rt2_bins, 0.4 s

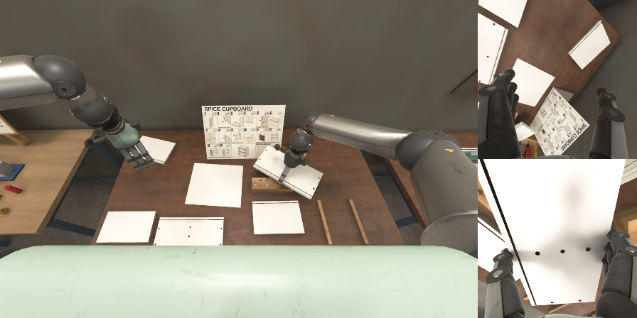R 536 -237 114, 2 -1 -100, 82 -56 2, 126, tips 0 -81 142, 23 81 142, 0 81 142, -23 81 142. L 494 354 357, 24 8 -97, 87 43 25, 126, tips 0 76 145, 23 -74 147, 0 -74 147, -23 -74 147. Base. Head 0 57. Camera 126 -1 855, 54 0 -84, 0 -100 0

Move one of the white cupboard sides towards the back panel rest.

0 127 111 126 128 128 139 0 128 128 128 128 128 128 128 128 128 128 128 128 128 129 128 128 128 128 0 128 128 128 128 128 128 128 128 128 128 128 128 128 128 128 128 128
